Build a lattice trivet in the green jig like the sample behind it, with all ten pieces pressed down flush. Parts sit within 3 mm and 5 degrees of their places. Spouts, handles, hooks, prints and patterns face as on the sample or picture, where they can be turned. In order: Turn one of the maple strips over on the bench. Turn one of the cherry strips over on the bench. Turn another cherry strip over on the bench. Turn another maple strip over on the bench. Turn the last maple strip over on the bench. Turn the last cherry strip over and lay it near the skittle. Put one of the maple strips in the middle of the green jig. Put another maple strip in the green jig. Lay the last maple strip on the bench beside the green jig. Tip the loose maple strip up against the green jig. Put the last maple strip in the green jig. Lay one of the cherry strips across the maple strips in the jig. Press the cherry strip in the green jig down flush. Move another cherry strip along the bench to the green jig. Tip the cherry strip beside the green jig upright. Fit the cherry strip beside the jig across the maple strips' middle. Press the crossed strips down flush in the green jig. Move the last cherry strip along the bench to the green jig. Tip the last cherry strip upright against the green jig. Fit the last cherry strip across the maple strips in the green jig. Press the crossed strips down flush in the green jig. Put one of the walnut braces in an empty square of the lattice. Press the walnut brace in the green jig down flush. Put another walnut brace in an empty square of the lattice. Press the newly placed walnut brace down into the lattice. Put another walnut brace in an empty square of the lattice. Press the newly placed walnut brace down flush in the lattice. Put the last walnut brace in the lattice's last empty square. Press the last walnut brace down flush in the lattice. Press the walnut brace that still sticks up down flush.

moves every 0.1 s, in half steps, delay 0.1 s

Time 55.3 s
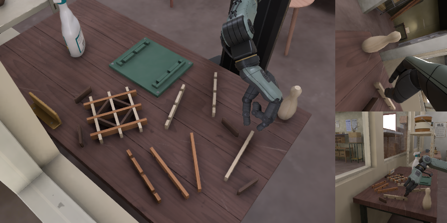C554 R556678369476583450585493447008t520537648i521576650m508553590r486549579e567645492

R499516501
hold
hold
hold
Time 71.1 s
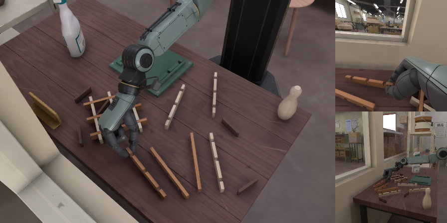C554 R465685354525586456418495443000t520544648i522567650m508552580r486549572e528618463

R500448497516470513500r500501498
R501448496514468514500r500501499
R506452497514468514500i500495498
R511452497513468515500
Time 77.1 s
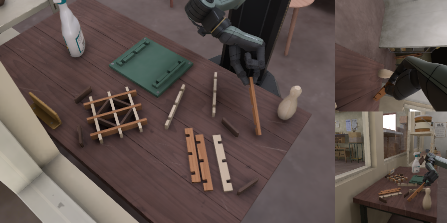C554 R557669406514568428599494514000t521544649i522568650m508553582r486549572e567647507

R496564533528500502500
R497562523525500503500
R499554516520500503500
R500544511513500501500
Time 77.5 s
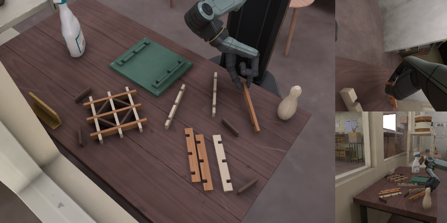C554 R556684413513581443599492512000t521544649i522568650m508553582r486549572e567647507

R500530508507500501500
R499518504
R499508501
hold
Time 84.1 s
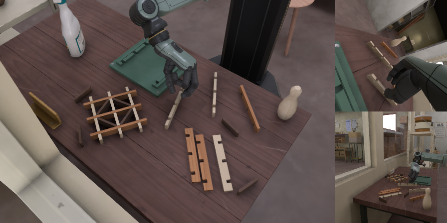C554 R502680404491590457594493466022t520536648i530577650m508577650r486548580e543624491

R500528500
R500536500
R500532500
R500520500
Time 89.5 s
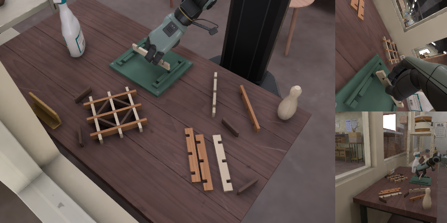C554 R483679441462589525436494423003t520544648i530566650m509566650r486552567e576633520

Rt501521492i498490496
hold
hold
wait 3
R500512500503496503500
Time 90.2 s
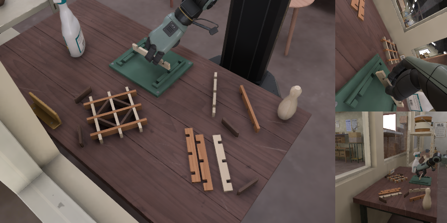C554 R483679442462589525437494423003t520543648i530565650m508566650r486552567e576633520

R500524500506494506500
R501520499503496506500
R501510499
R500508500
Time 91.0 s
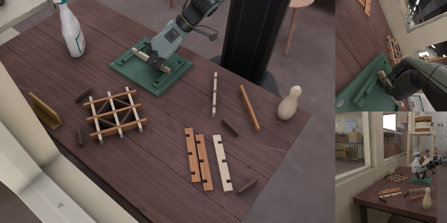C554 R483685442458587525439494421003t520543648i530565650m508566650r486552567e577633520

R500510500
hold
R500506500501500499500t502524491i498489496m499489495
Rt503527489i498487495m499488494
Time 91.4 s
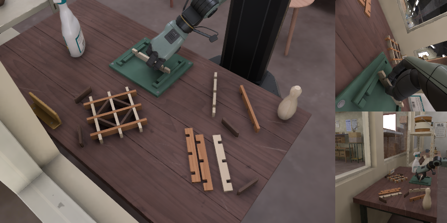C554 R483686441458587525439493421003t519543648i530565650m508565650r486552567e577633520

Rt503530487i497486494m498486493
Rt502523491i498490496m498490495
R501504501t501508498i499497499m500496499
Rt500499500i501500500m501500500
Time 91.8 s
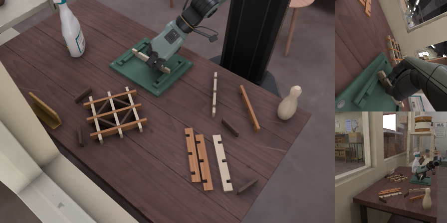C554 R483686441458587525439494421003t519543648i530565650m507565650r486552567e577633520

R500502500i500501500m501501500
Rt500499500
R500502500i500502500m500502500
R500500500t500498500i500504500m500503500
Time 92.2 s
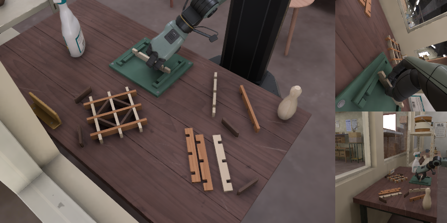C554 R483686441458587526439494421007t519540649i530566650m509567650r486552567e577633520

R500490500t500494500i500511500m500508500r500498504
R501476499t500493500i500512500m500508500r500498506
R511456491499502499500t500496500i501507500r500499506
R522446483496506496500t501500500r500499507
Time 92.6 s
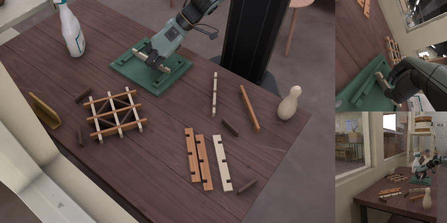C554 R484682441459587526439494421022t519535649i530577649m509575650r486550571e577633520

R531456474491514489500t500502500i501499500r500499506
R535474470487522485500r500499505
R536486468484526482500r500499503
R535490470483526483500
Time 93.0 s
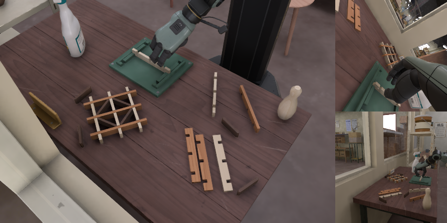C554 R491674435469592523429494430021t519536649i531577650m509576650r486549578e575633518

R535494470481526485500
R536496471480526486500
R535498473480524486500
R535498473480524486500
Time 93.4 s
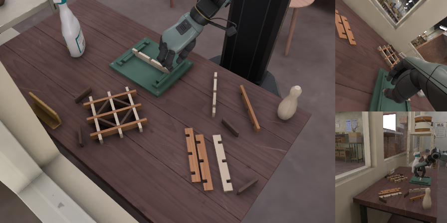C554 R500673428484598513416493446021t519536649i531577650m509576650r486548579e573633515

R538498473479526488500
R538500473477526489500
R538500473476524490500
R538502473477524492500
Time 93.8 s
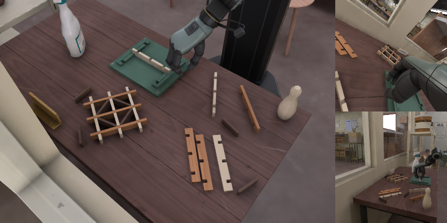C554 R509673422494600498407494465021t519536649i531577650m509576650r486548579e573633515

R539502474476526493500
R539502474476526493500
R539504474476524496500
R538504473475526497500
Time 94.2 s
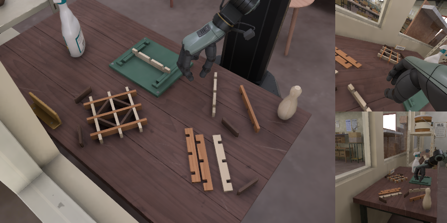C554 R518673415497598481401494485021t519536649i531577650m509576650r486548579e574633516

R541506473475526497500
R542508471476524499500
R543514470479522499500
R543520470483518500500
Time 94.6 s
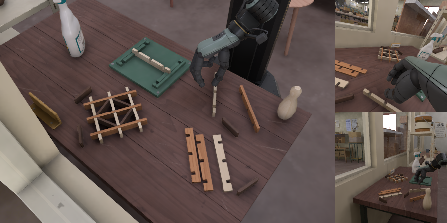C554 R527675408492593464400493506021t519536649i531577650m509576650r486548579e574633516

R528526480489510500500
R510526493
R500516500
hold
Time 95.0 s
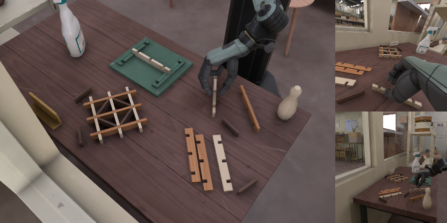C554 R532680404489590458401494513021t519536649i531576650m509576650r486548579e574633514

hold
hold
R500506500500502500500
R500516500
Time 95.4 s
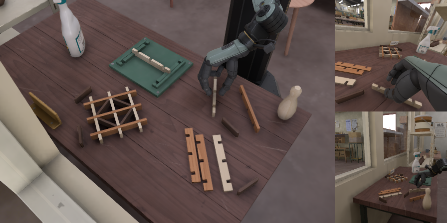C554 R532680404489590458401494513021t519536649i531576650m509576650r486548579e574633514

R500528500
R500536500
R500532500
R500520500
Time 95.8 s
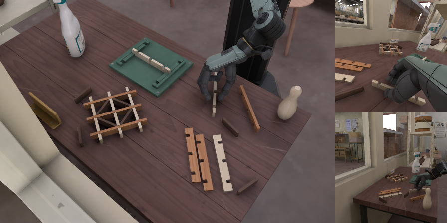C554 R532686404489590458401494513021t519536649i531576650m509576650r486548579e574633514

hold
R500502500
hold
R500500500
Rt500502500m500498500
Rt500505500i500496500m500495500
R500502500m500495500
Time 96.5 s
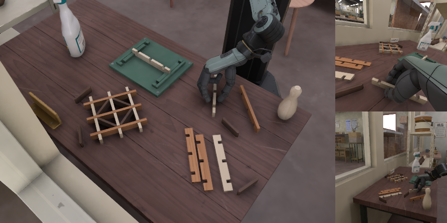C554 R532688404489590458401494513021t519536649i531576650m509576650r486548579e574633514

Rt500505500m500494500
Rt500504500i500496500m500494500
Rt500504500m500494500
Rt500504500i500496501m500494500
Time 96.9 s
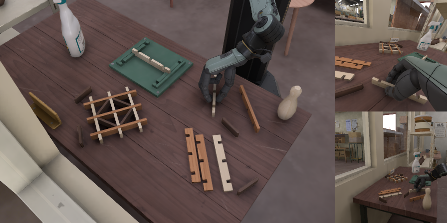C554 R532689404489590458401494513009t520542649i531572650m509569650r486548579e574633514

Rt500499500i500496500m499500499
Ri500495500
Ri499494500
R500498500t500504499i499499500m500498500
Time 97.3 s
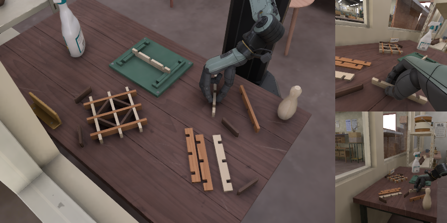C554 R532689404489590458401494513007t519541649i531567650m508567650r486548579e574633514

R500486500t501516495i498495497m500493497r500500499
R499472501t503528490i498490495m499488495r500500496
R489448509500496500500t504534485i497485493m499484491
R476432516500490500500t504532487r500500496
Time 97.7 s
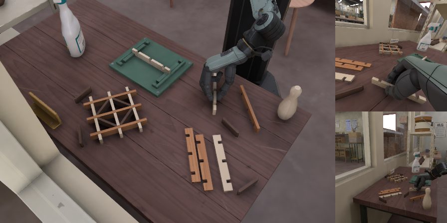C554 R532685404489590458401494513004t519544648i530566650m508566650r486548578e574633514

R459444527500478500500r500500497
R444464537500470500500r500500497
R440480542500468500500r500501497
R444490540501468501500
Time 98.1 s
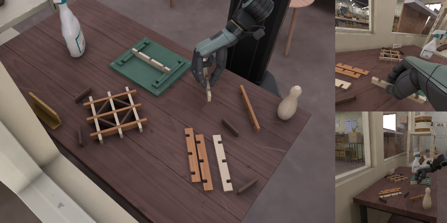C554 R523674410496590458400495498003t520545648i531566650m510566650r486548573e576633522

R448496539501470501500r500501497
R451498539499474501500
R455498540499474501500r500501497
R460500542501474501500
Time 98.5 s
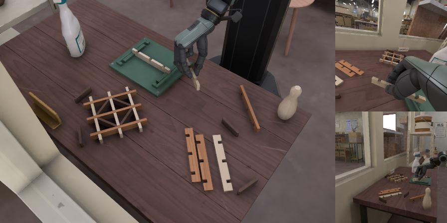C554 R512672419506591458403495475003t520545648i531566650m510566650r486550570e581633528

R462500544501474501500
R464500546501474501500m496483491r500501499
R465502550501472501500
R470504554501472501500
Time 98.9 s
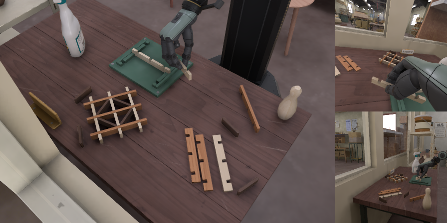C554 R503672428514591460410494456003t520545648i531566650m510566650r486551568e584633526

R470502557501470501500
R470504563501466501500m500485492
R470508568501466501500
R473514571500468500500
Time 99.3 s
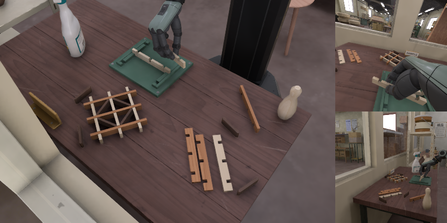C554 R497673442522591465423494436002t519544648i530566650m506566650r486551567e582633521

R475520563500474500500
R485526536
R496526513503496500500
R500516503
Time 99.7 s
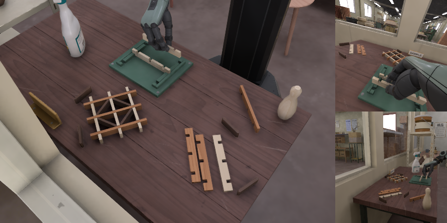C554 R492677454528591468436493424002t519544648i530566650m507566650r486551567e576633518

R500504500
hold
hold
hold
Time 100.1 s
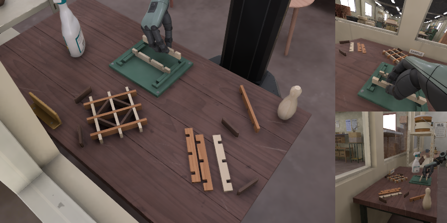C554 R492679455528591469436494423002t519544648i530566650m507566650r486551567e575633518

hold
hold
R501512499503500503500
R504522499507500507500
R504520499
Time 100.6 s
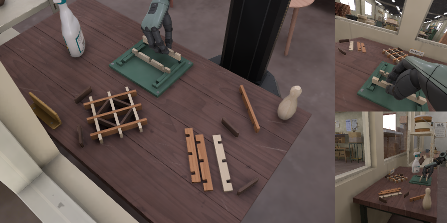C554 R492681455526592471436494423002t519544648i530566650m507566650r486551567e576633518

R500512500
R500508500
R500508500
R500508500t503530487m500484491
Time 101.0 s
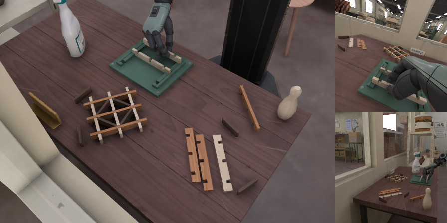C554 R492684455525593473436494423002t519544648i530566650m507566650r486551567e577633518

R500508500
R500510500
R500510500
R500506500
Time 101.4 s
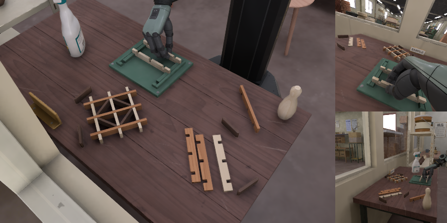C554 R492686455525593472436494423002t520544648i530566650m510566649r486551567e577633518

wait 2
Rt501516495i499493498m498491496
R500502500t500501500i500499500m500499500
Rt500499500i500501500m500501500
hold
Rt500500499i500501499m500501499
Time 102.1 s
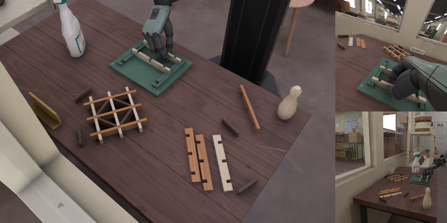C554 R492686455525593472436494423006t520542649i531567650m510567650r486551567e577633518

R503498500t500500499i500501500
R503488500t500496500i500505500m500505500r500500501
R500474500t500492500i500508500m500511500r500498506
R500456500t500493500m499509500r500499506
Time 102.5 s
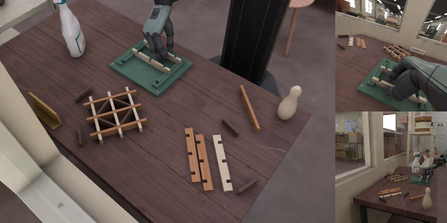C554 R492685455525593472436494423009t520541648i531569650m510569649r486551568e577633518

R499444499t500497500m499505500r500499506
R500452500m499500500r500499506
R500468500t500501500r500499506
R500484500r500499504
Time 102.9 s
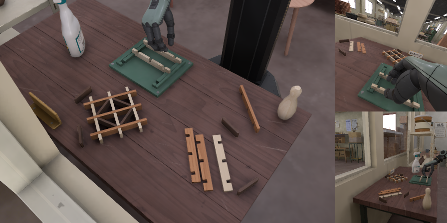C554 R492675455524593472436494423023t520535649i531576650m509577649r486549575e577633518

hold
Rr500500501
hold
Rm499500501
Rt499495501i499507502m499496498
Rt499481503i497523504m498482483
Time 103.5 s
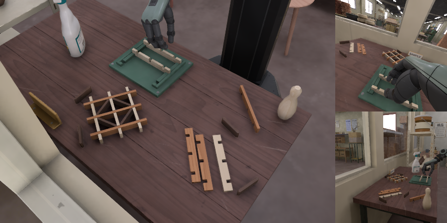C554 R492673455525593472436494423022t520535648i531576650m508577650r486549580e576633518

Rt499466502i494537502m499475462
Rt501462499i492536498m500484452
Rt501469496i493526495m501496462
Ri495513496m501500479
